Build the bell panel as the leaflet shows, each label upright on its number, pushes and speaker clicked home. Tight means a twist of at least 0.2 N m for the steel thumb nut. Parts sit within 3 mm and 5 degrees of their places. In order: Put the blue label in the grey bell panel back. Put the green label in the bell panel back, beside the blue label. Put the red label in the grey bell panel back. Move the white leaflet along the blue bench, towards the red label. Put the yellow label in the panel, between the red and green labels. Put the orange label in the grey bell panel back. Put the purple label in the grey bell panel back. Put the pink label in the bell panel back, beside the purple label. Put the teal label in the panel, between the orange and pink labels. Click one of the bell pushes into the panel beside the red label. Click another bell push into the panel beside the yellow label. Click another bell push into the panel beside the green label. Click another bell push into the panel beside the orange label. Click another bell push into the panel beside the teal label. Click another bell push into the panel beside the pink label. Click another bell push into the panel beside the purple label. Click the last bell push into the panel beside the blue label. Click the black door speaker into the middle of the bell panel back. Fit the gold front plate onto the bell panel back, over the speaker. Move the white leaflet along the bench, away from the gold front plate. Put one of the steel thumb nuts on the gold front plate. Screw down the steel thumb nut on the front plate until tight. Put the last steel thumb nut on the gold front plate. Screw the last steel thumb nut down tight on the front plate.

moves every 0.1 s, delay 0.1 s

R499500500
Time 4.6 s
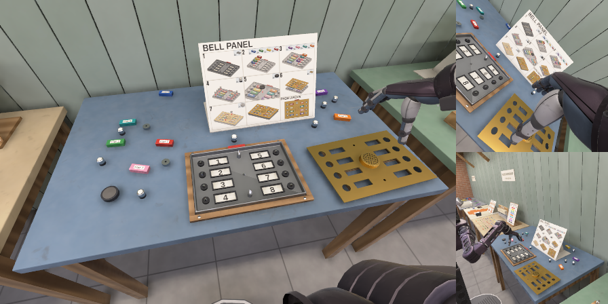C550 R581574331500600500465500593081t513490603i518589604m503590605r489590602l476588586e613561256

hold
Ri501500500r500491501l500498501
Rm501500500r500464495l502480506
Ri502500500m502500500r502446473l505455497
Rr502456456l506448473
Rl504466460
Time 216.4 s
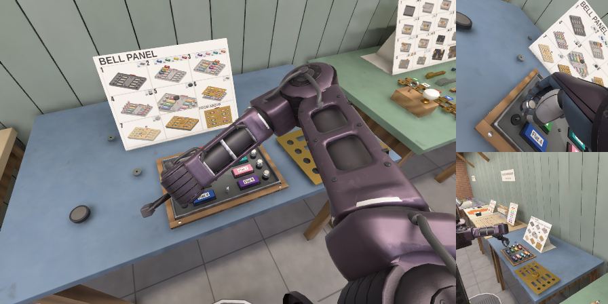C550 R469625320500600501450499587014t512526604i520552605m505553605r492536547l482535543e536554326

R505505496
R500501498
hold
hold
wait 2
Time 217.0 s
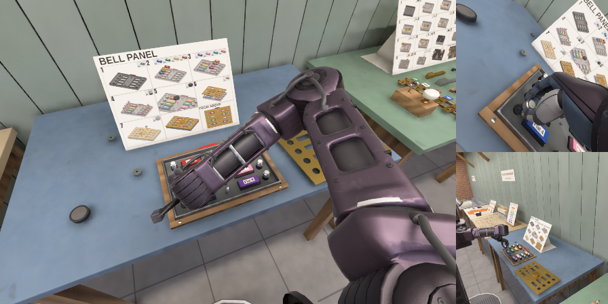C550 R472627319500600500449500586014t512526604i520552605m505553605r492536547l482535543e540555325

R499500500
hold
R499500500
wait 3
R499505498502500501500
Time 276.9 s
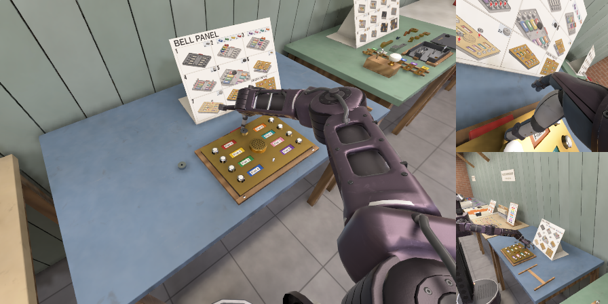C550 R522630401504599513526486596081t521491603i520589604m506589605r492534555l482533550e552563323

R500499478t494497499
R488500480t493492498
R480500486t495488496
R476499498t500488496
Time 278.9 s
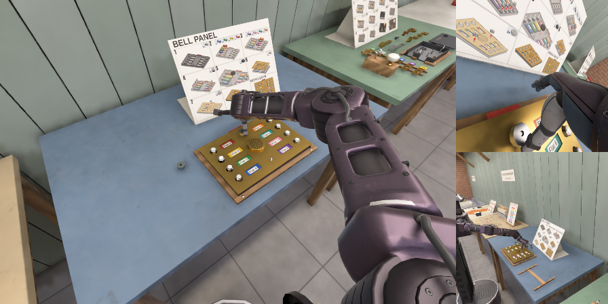C550 R517631398504599513525486596081t495484597i520589604m506589605r492534555l482533550e551563324

R509499515t519508506
R512500502t519508506
R512500490t516509505
R508499482t509506502
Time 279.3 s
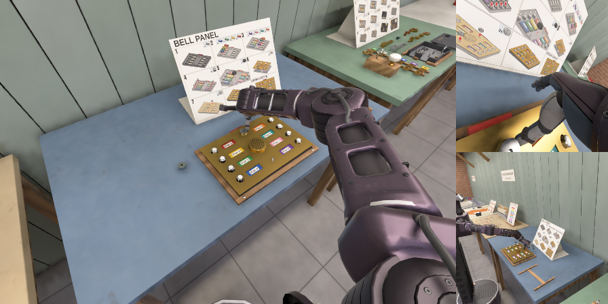C550 R522631401503599513525486596081t510491602i520589604m506589605r492534555l482533550e552563323

R500499478t504503501
R488499478t500498499
R480500481t499493498
R481499488t504490497
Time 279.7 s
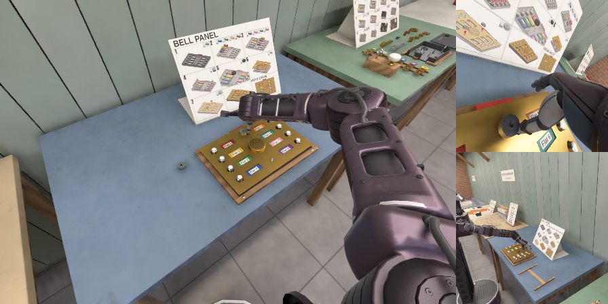C550 R521630394504599514526486596076t510501605i520589604m506589605r492534555l482533550e558562322

R487499493t508490498
Rt508496499
Rt500498501
Rt498499501
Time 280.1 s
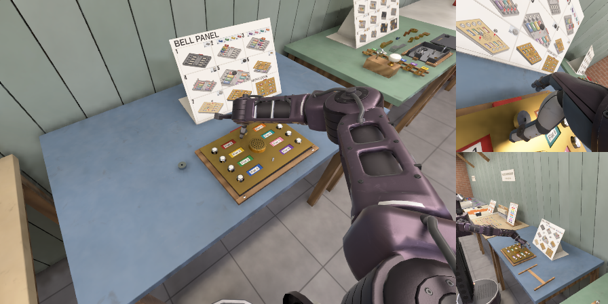C550 R518630392504599514526486596081t515491602i520589604m506589605r492534555l482533550e557562322

Rt499499501
Rt501499500
Rt500499500
Rt499500500
hold
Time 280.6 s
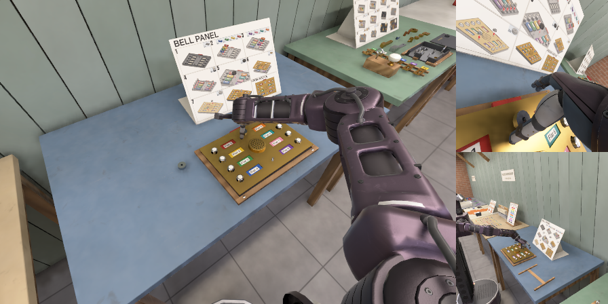C550 R518630392503599514526486596081t514489603i520589604m506589605r492534555l482533550e557562322

R497499503
R492499513
R490499521e477502504
R494499524e476503504
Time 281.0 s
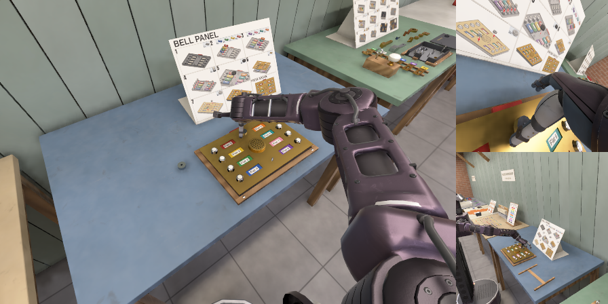C550 R516630395503599513526486596081t513487602i520589604m506589605r492534555l482533550e555563323

R504499521t499504501
R514500514t498505501
R518499504t498503501
R519498494t499501500
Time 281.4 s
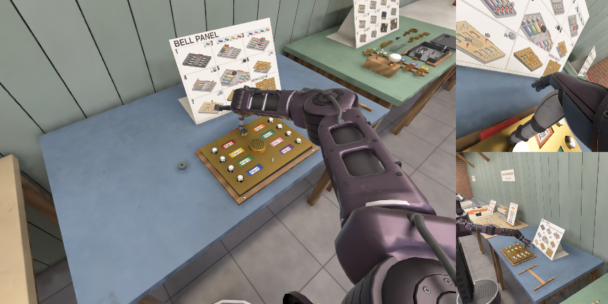C550 R519631402503599513526486596081t513490603i520589604m506589605r492534555l482533550e549564323

R514498486t500499500
R505499480
R495499479t499497499
R485499484t500495498
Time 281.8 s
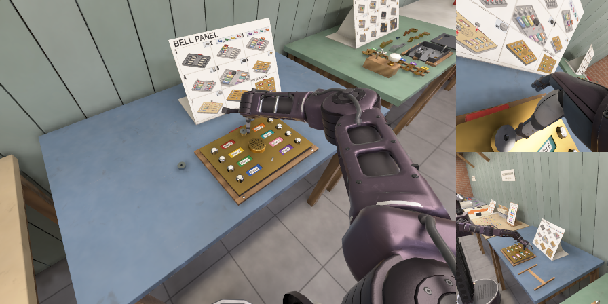C550 R523630398504599514526486596081t511494604i520589604m506589605r492534555l482533550e556563322

R479499492t503493498
R476499502t505492498
R480499511t510495499e476501505
R489499519t513501501
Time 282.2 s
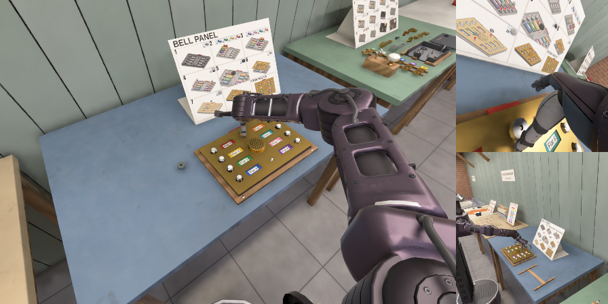C550 R517631396504599513525486596081t504484600i520589604m506589605r492534555l482533550e554563323

R502500522t511505502
R514501516t507505502
R519499505t501503502
R519497494t497502501
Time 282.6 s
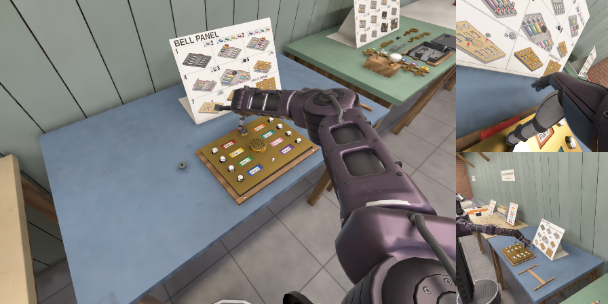C550 R519631402503599513526486596081t519487602i520589604m506589605r492534555l482533550e549564323

R513498486
R505499480t494499499
R496500479
R486501482t493491497
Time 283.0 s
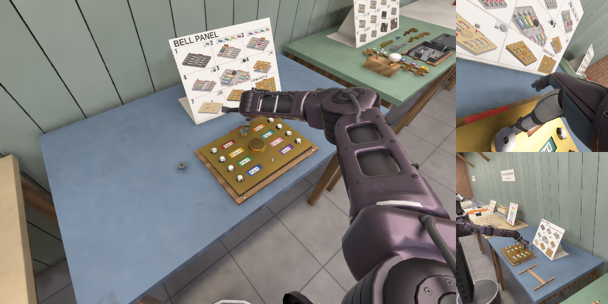C550 R523630398504599514526486595079t515498606i520589604m506589605r492534555l482533550e556563322

R479500490t498489496
R476499501t502489496
R479499511t508490498
R488499518t514497501e476502505
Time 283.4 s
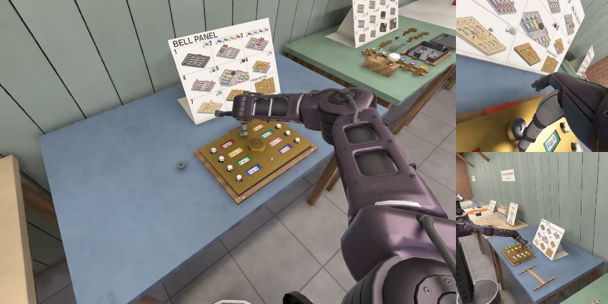C550 R517630396504599514525486596081t500483598i520589604m506589605r492534555l482533550e554563323

R500500520t516505504
R512500517t511511505
R519501507t505512505
R520499495t501509503
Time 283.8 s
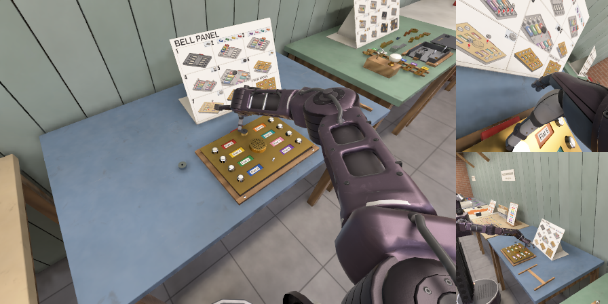C550 R518630402503599513526487596081t519484601i520589604m506589605r492534555l482533550e549564323

R515498485
R505498480t496501500
R495499478t495495498
R484500478t493487495
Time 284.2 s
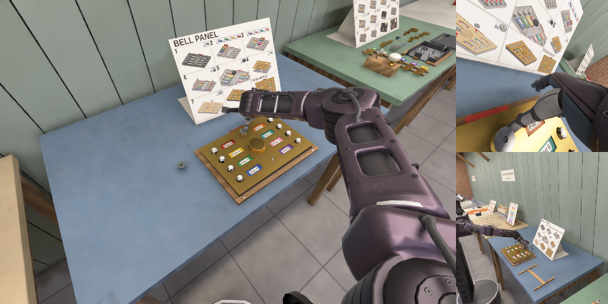C550 R523630398503599514526485595076t520501606i520589604m506589605r492534555l482533550e556562322

R480501480t494483494
R482500487
Rt506490497
R496500499t506497500
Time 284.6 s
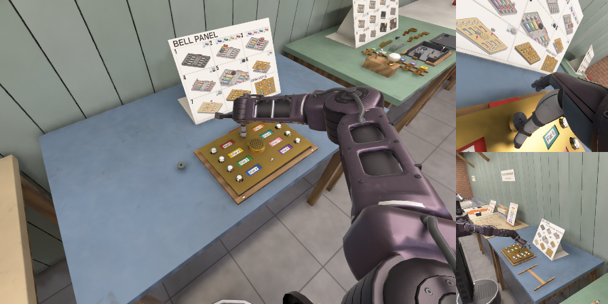C550 R518630393503599514526486596081t510487601i520589604m506589605r492534555l482533550e557562322

Rt502501502
Rt500503502
Rt500503502
R504499500t500502501
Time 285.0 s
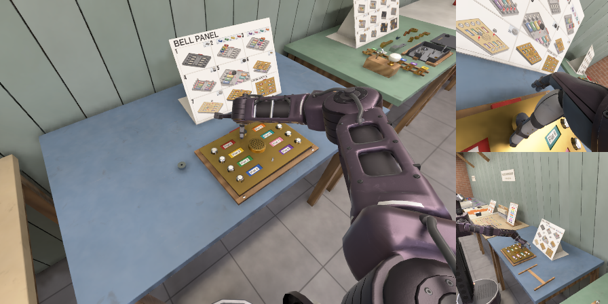C550 R518630392503599514526486596081t513488602i520589604m506589605r492534555l482533550e557562322

R515499503e507497499
R514499507
R488499512
R468500505t500503501
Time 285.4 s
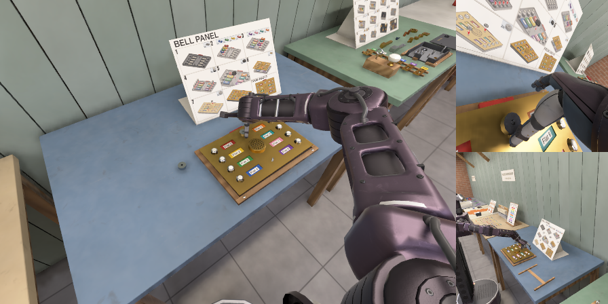C550 R522631395503599514526486596081t512487602i520589604m506589605r492534555l482533550e558562322

R475499484t504505502
R500499475t512509505
R527500492t505504502e526495494
R525499513500500500500t501500500e508499498
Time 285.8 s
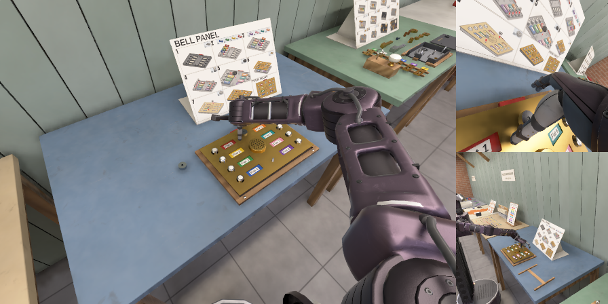C550 R517631390504599514526486596081t513490603i520589604m506589605r492534555l482533550e557562322

R493499522e478502505
R468499510
R475499484
R500499475t513508505
